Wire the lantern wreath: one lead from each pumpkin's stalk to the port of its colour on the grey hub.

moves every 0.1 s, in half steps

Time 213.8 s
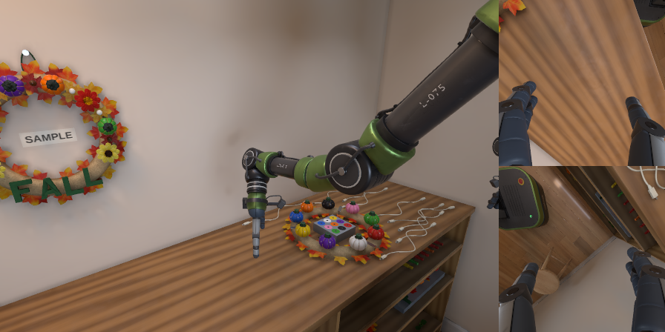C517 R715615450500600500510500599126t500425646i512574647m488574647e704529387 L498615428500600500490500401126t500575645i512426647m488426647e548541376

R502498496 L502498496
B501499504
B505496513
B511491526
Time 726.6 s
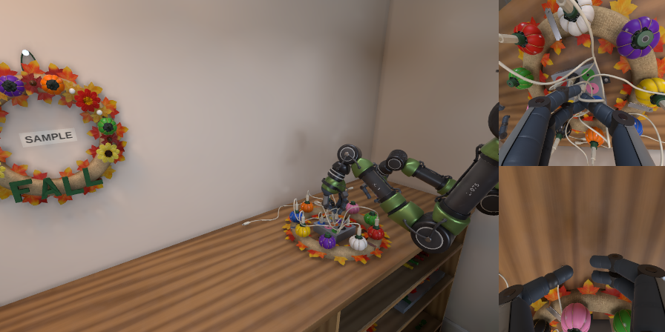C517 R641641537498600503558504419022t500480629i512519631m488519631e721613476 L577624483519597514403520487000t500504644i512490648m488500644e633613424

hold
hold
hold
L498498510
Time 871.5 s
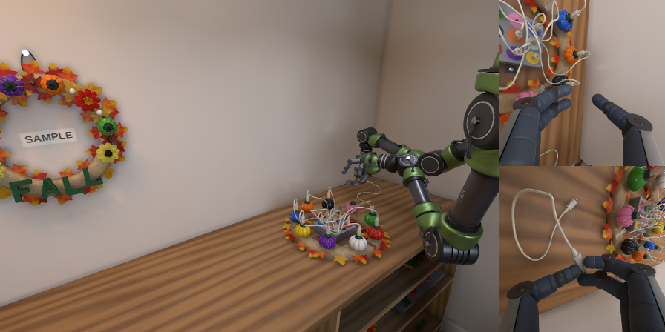C517 R637628572463583458442444440000t500490629i512511630m488501627e689586510 L602603522433562541466426558030t500524645i512477647m488477646e634615410

R541526515536494472500t500509495i500488494 L441478443500484452500
R541530515536494470500 L441480443500484452500
R543530516536494470500 L441480445500482452500
R543534516536492470500 L441482445500482452500
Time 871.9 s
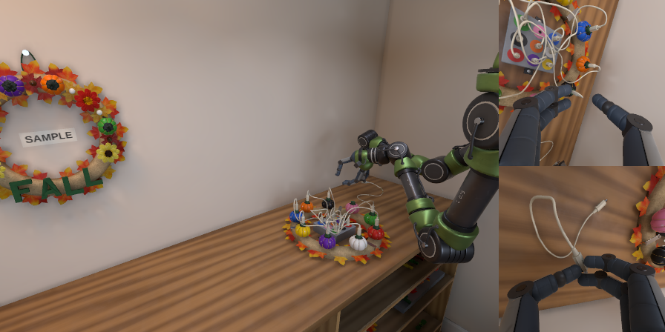C517 R644633575478594475438467429000t500491629i512511631m488501627e689592504 L593601513448578536443437553030t500524645i512477647m488477646e631615411

R545536517536492472500i500486492m500498500 L442482448500482452500
R547542517536492472500 L442484448500484452500
R552550520533492473500 L443486448500484452500
R555562523530492476500 L445488451501484455500
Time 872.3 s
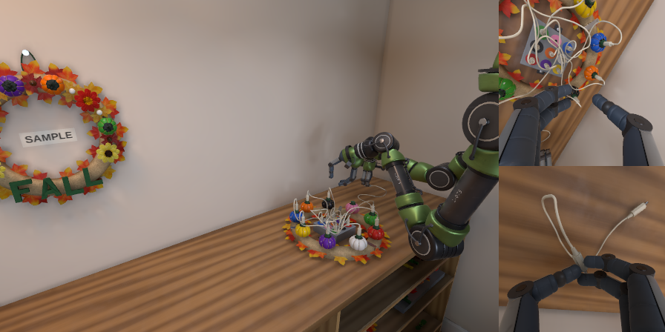C517 R653640579495600495438493422000t500491629i512511632m488500627e691597497 L583598504470590532422457546030t500524645i512477647m488477646e626614414

R557572524523494481500 L448492453501486457500
R550580521 L452500459501486461500
R540578514507498494500 L459506463500488468500
R522556509 L472508473498492478500
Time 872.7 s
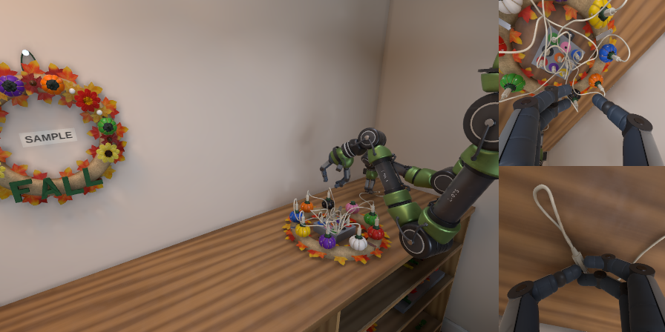C517 R660653583502600502439503421000t500491629i512511632m488500627e694601494 L576599498487594531412474540030t500524645i512477647m488477646e620612416

R512532503 L485504483499496487500
hold
hold
hold
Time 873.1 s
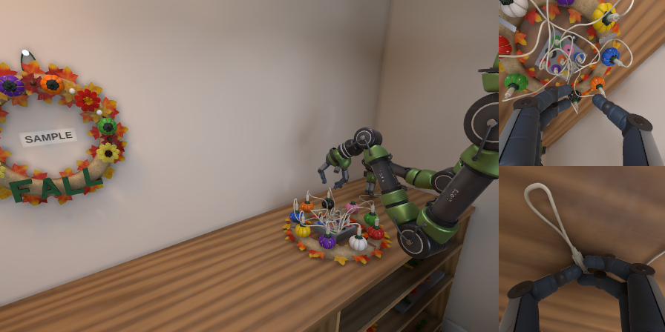C517 R661655583502600503439504420000t500491629i512511631m488500627e694601494 L575599497490595531411478539030t500524645i512477647m488477646e619612416

L500500500
R503500499
R507490503
R515482511
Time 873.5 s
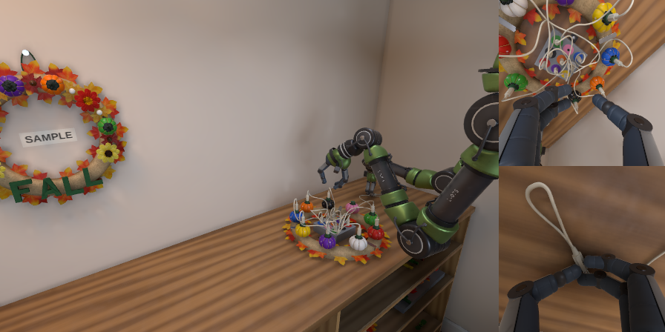C517 R661655584502600503439504420000t500491629i512511632m488500627e695601494 L575599497490595531411478539030t500524645i512477647m488477646e619612416

R532476522
R547476533 L501498498
R561486541
R564498544t500511492i500488494
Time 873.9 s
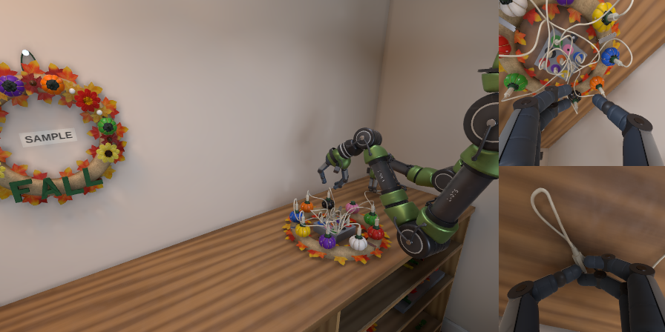C517 R668652589502600503440503420000t500491629i512511632m488500627e697600496 L575599497490595531411478539030t500524645i512477647m488477646e619612416

R557510539
R545518532
R530520521
R520518510
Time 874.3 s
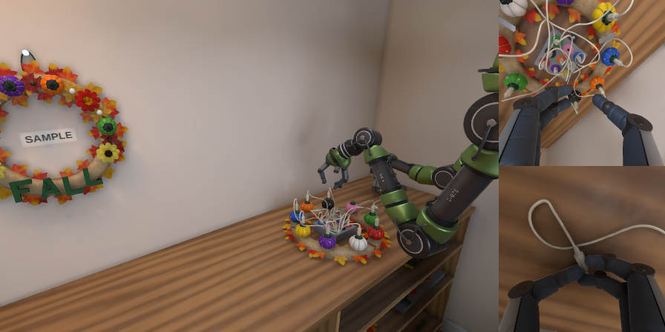C517 R675655594502600502440503420000t500492628i512512633m488500627e699599500 L575599497490595531411478539030t500524645i512477647m488477646e619612416

R509512504
R504504500503500499500
hold
hold
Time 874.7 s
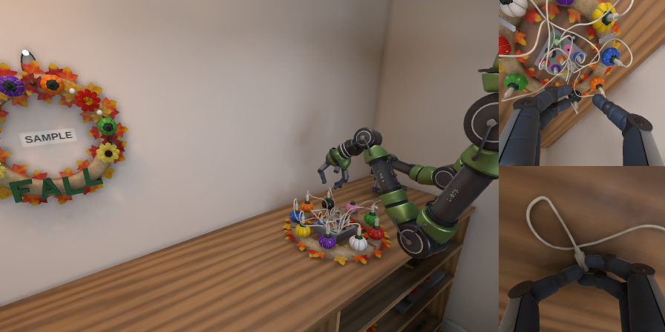C517 R676656595503600503439504421000t500492628i512512633m488500627e700599500 L575599497490595531411478539030t500524645i512477647m488477646e619612416

hold
R499500497
Rt500507496i500490494
Rt500502499i500496498m500499500
Rt500499500i500501500m500501500
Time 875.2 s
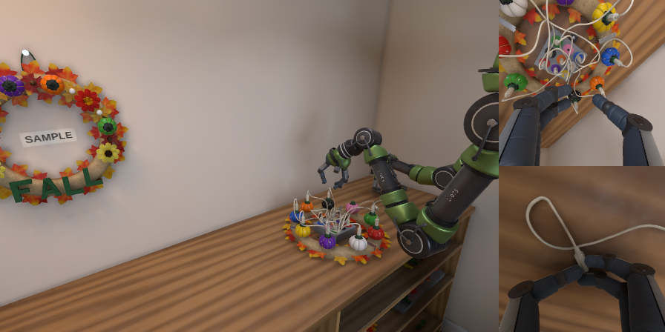C517 R676656595503600503440504420000t500492628i512512633m488500627e699599500 L575599497490595531411478539030t500524645i512477647m488477646e619612416

R501500498t500498500i500502500m500502500
Rt500497500i500504500m500504500
Rt500496500i500505500m500505500
Rt500488501i500508499m500516503
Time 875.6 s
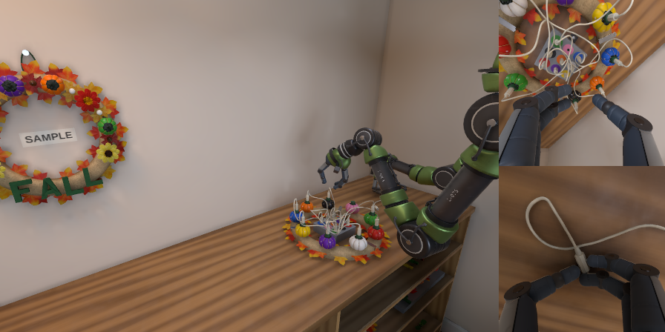C517 R676656595503600503440504420005t500488628i512516633m488504627e699599500 L575599497490595531411478539030t500524645i512477647m488477646e619612416

Rt500491501i500505498m500518503
Ri500502498m500519504
Rm500515504
hold
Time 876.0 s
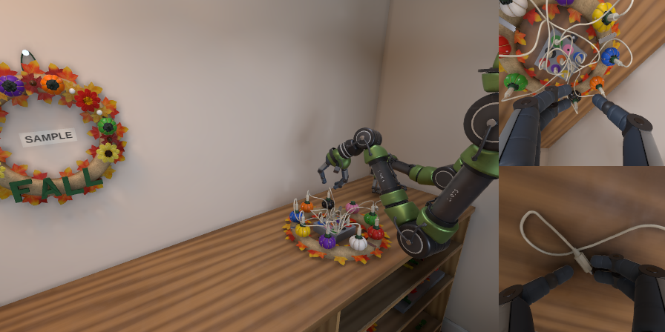C517 R676656595503600503439504420025t500480629i512520631m488525631e699599500 L575599497490595531411478539030t500524645i512477647m488477646e619612416

Rm500499501
Rm500494500
Rm500493499
R501496498500498500500
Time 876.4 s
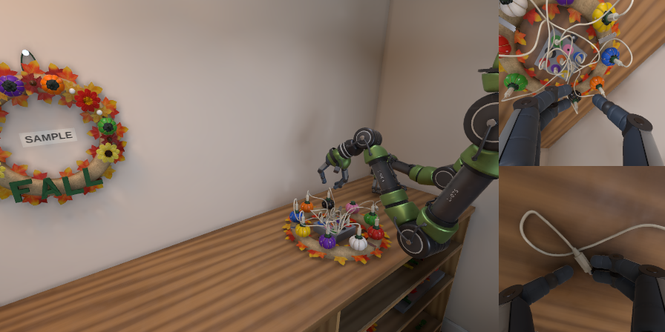C517 R676656595503600503440504420023t500480629i512520631m488520631e699599500 L575599497490595531411478539030t500524645i512477647m488477646e619612416

R499486497500488500500
R499474497500478500500
R497466497500470500500
R497462497500466500500
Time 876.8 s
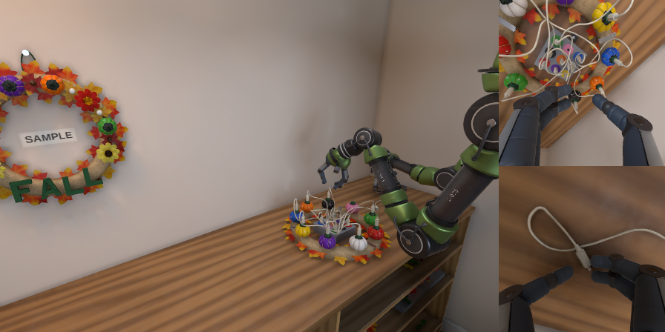C517 R676653595502600503449504414022t500480629i512520631m488519631e700600498 L575599497490595531411478539030t500524645i512477647m488477646e619612416

R497460497499464502500
R499462497499464502500
R499472497500474500500
R501482498500484500500
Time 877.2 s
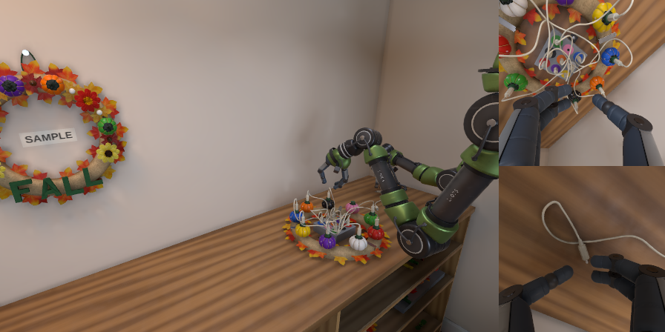C517 R675648594501600503464504407022t500480629i512520631m488519631e702602497 L575599497490595531411478539030t500524645i512477647m488477646e619612416

hold
hold
hold
hold
R500504496500486500500
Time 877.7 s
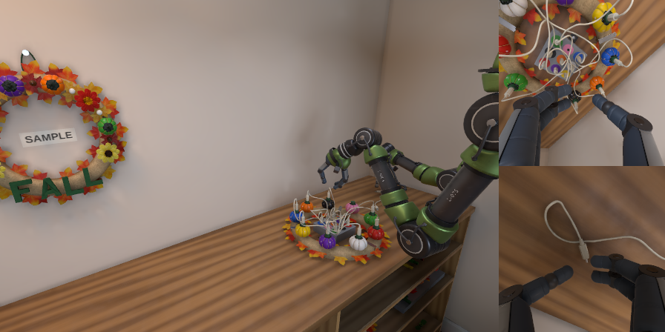C517 R675647594501600503466503406022t500480629i512520631m488519631e702602497 L575599497490595531411478539030t500524645i512477647m488477646e619612416

R499514493500472500500
R498536490500468500500
R498554490500472500500
R497558492500482500500
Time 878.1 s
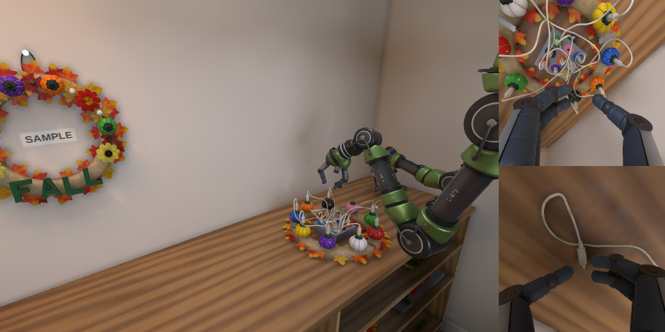C517 R675653593501600503481503402022t500480629i512520631m488519631e704603495 L575599497490595531411478539030t500524645i512477647m488477646e619612416

R500548496
R500530496
hold
hold
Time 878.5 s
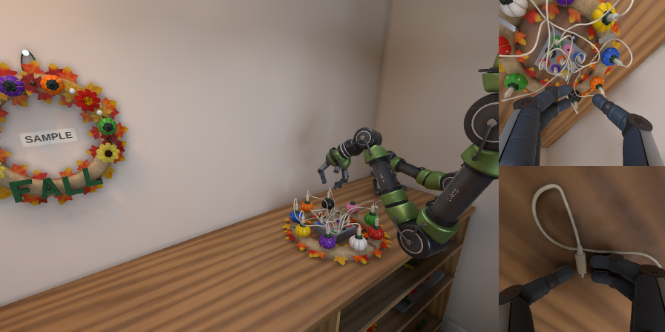C517 R675657593501600503484503401022t500480629i512519630m488519630e704604494 L575599497490595531411478539030t500524645i512477647m488477646e619612416

Rt500500501
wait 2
Rt500504500i500495500m500495500
hold
Rt500504500
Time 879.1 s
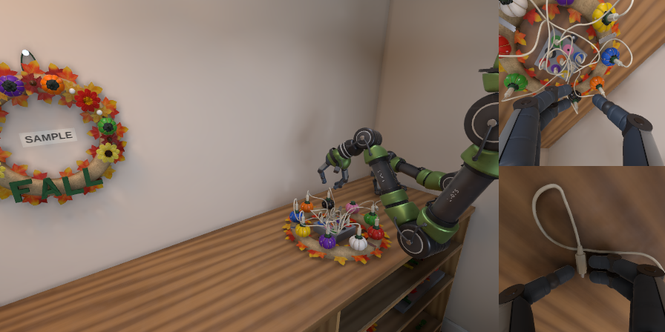C517 R675657593501600504484504401016t500483629i512516630m488516630e704604494 L575599497490595531411478539030t500524645i512477647m488477646e619612416

Rt500504501i500496501m500496501
Rt500504501i500496501m500496501
Rt500504501i500496500m500495500
R502506496t500499501i500499500m500495500
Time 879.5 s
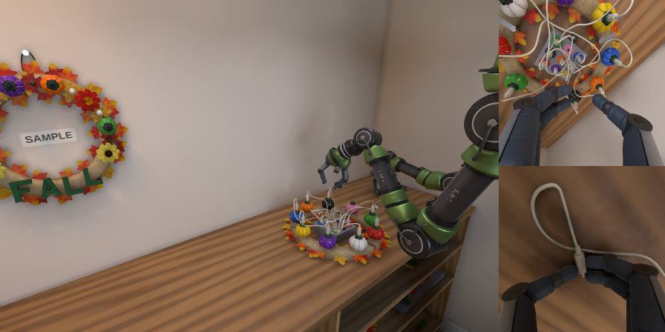C517 R675657593501600504484504401008t500487629i512513631m488511631e704604494 L575599497490595531411478539030t500524645i512477647m488477646e619612416

Ri500501500m500495500
Rt500503498i500497498m500498498
Rt500508496i500494497m500496497
Rt500511494i500491496m500494496
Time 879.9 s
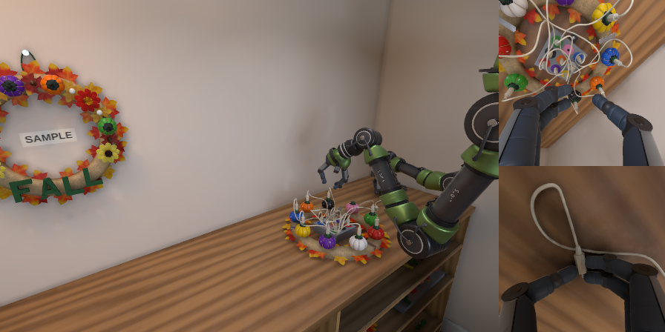C517 R675657593501600503484504401006t500487628i512512630m488509630e704604494 L575599497490595531411478539030t500524645i512477647m488477646e619612416

hold
hold
hold
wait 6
R492478492497502501500
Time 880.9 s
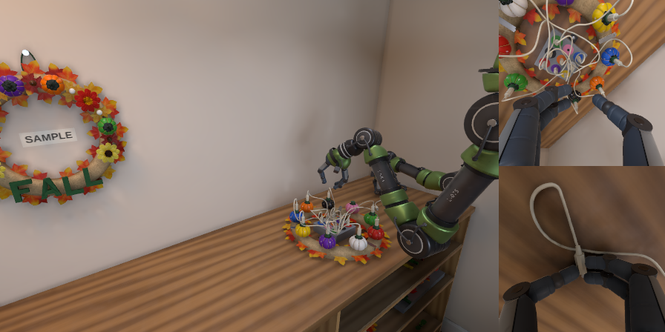C517 R675658593501600503484503401005t500489628i512512630m488509630e704604494 L575599497490595531411478539030t500524645i512477647m488477646e619612416

R483454489494504504500 L503500499501500503500
R468434482488508508500 L510502506502504510500
R455430477479512513500 L521504513504510517500
R446434473473516517500 L530506521504514526500
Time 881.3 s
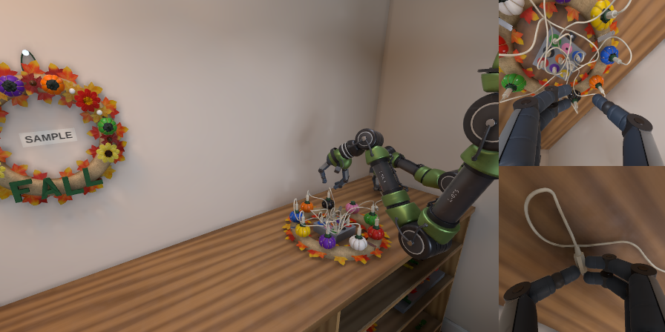C517 R671650591497600498481497402004t500489627i512512631m488509630e703603495 L576600498487594532412474540030t500524645i512477647m488477646e620613415

R444442473468520519500t500504498i500493496m500496498 L539508527506516533500
R444450473466520520500 L543510533506518537500
R445456471464522520500 L546514536507520540500
R443460470463522521500 L547514539507522540500
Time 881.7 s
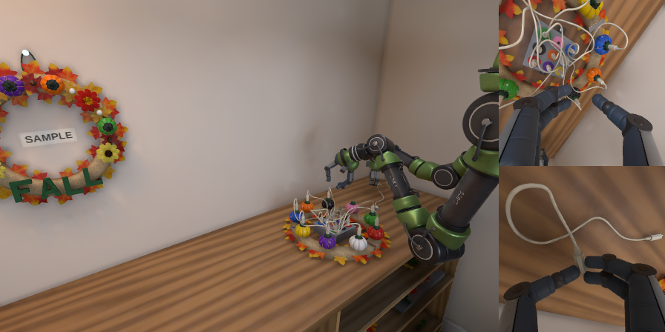C517 R662642586486597481472478407004t500489628i512512631m488509630e699597502 L581601503473589536423458547030t500524645i512477647m488477646e625615410

R443462470463522521500 L549514540508524542500
R445466471465522522500 L550514540508524542500
R445468471465522522500 L550514540508524542500
R447470471465522522500 L550514540508524542500
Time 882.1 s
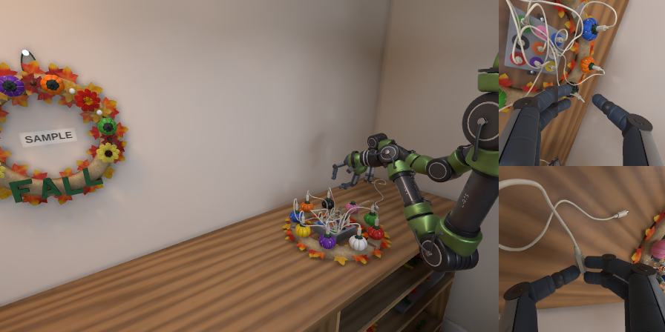C517 R653637582472590466465457417004t500489628i512511630m488509630e697592508 L589603510458580544441440554030t500524645i512477647m488477646e629616404

R447470471463522521500 L550516542508522542500
R447474471463522521500 L551516543508522542500
R447474471463522521500 L551516545508524542500
R447476471465520522500 L551518545508524544500
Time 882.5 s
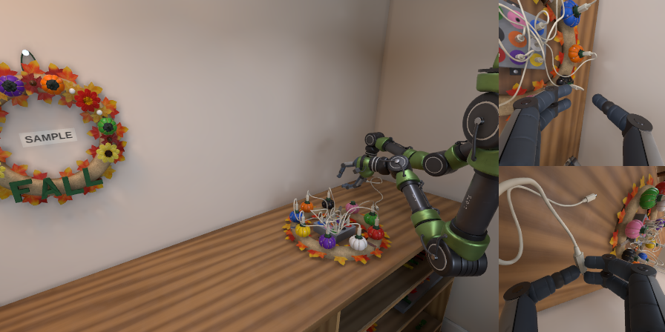C517 R644633577457577453462437432004t500489628i512511630m488509630e695587512 L596605517447567552463427557030t500524645i512477647m488477646e631617400

R448476470465520522500 L551518545508524544500
R448478470466522520500 L552518547508524542500
R446478469464522520500 L552518547508524542500
R446480469463522521500 L551520549508524542500
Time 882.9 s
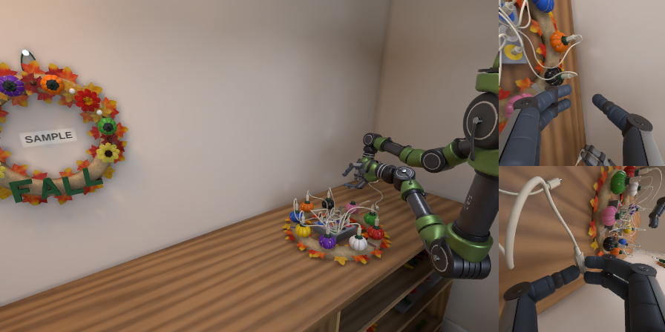C517 R635629572444562445463422450004t500489628i512511630m488509630e694584514 L604608525440551561489419557030t500524645i512477647m488477646e631617398

R447480471465522522500 L550520551508524542500
R447480471465522522500 L551522556508524542500
R450482470466522520500 L552524558508524542500
R450484470466522520500 L552526563507522542500
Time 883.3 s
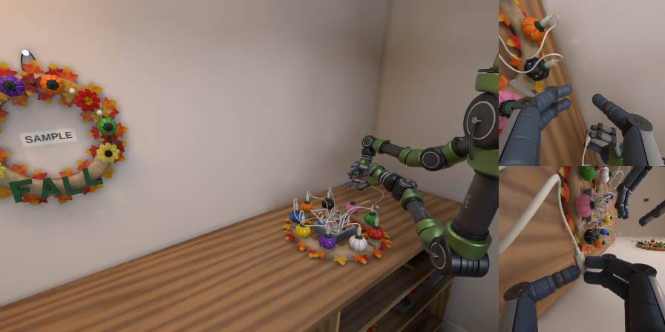C517 R626626568431544443468410471004t500489628i512511630m488509630e694583515 L611611535438534571515417553030t500524645i512477647m488477646e632617400

R451484471466520520500 L552528567505522539500
R453486472468520519500 L547528576504518532500
R459486474471518518500 L539530577503514523500
R472490480 L527522559503510514500
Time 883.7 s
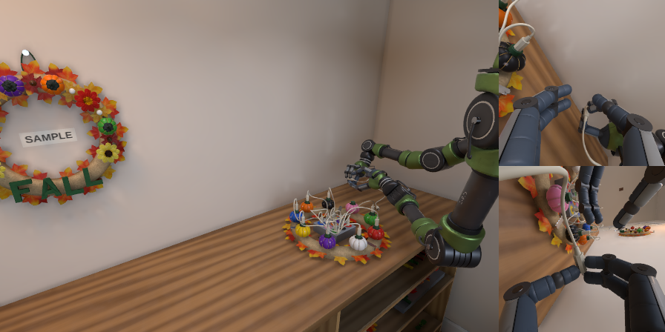C517 R619623564421526444475404491004t500489628i512511630m488509630e693584514 L619615546440521577536421549030t500524645i512477647m488477646e633615409

hold
R492496492
Rt500504499i500493496
R498498495499500502500
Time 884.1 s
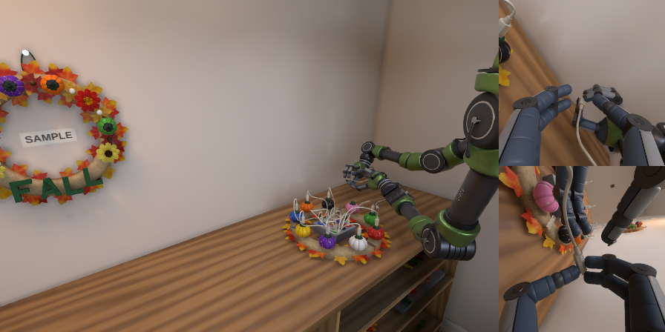C517 R617623563419521446478403496004t500489628i512511630m488509630e693585514 L621617551441519579539421548030t500524645i512477647m488477646e634614413

hold
R501498498
hold
hold
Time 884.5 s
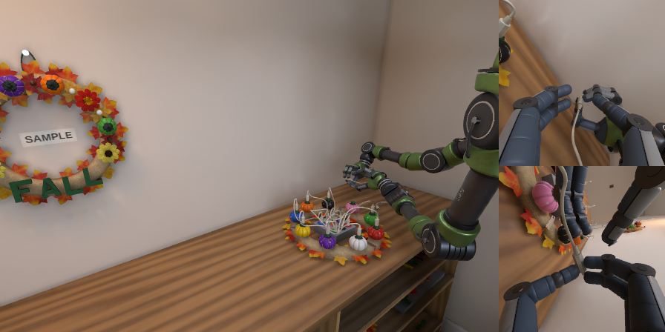C517 R616623563419520445478402496005t500488629i512510630m488509630e693585514 L621617551442519579539421548030t500524645i512477647m488477646e634614413

hold
hold
hold
L512522518506494507500i500501500
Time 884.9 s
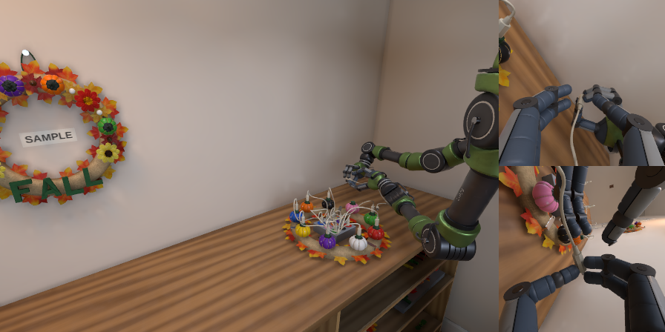C517 R617623563419520446478402496005t500488629i512510630m488509630e693585514 L621617551442519579539421548030t500524645i512477647m488477646e634614413

L524540536512490512500t500493498i500506498m500505499
L525540539514492512500t500497500i500504500m500503500
L518526529511494509500t500494499i500505499m500505499
L509512515t500486495i500512497m500512497
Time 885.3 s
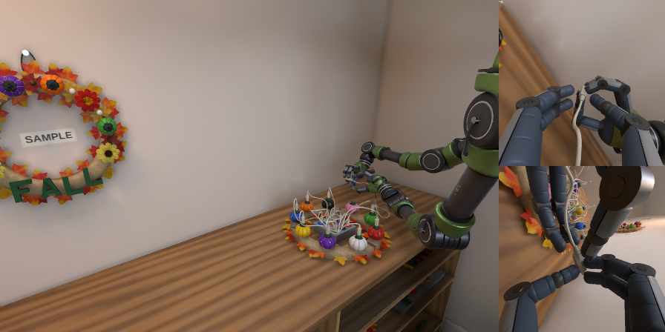C517 R617623563419520446478402496005t500488629i512510630m488509630e693585514 L623623556437510577542421545022t500520645i512481646m488480646e637611422

Lt500497499i500503499m500503499
Rt500506497m500495497 Lt500504502i500497501m500498501
hold
hold
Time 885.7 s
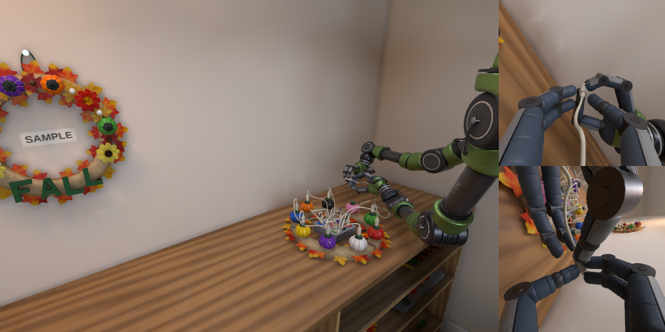C517 R616623563419520446478402496004t500488629i512510630m488509630e693585514 L624623557437509577542421544018t500518645i512483646m488483646e637610424

Lm500498501
Lt500496500i500503500m500503500
L499498497499502502500i500504500m500504500
Lt500495500m500505500
Lt500495500i500504500m500504500
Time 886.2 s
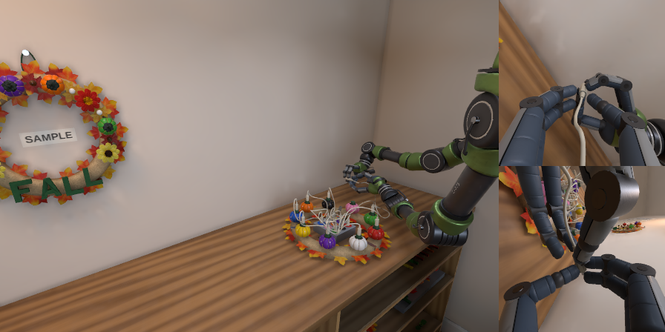C517 R617623563419520446478402496004t500488629i512510630m488509630e693585514 L624623557437509577543421544015t500516645i512484646m488484646e637610424

Lt500495500i500504500m500504500
Lt500495500i500504500m500504500
Lt500495500i500504500m500504500
Lt500501500i500504500m500504500
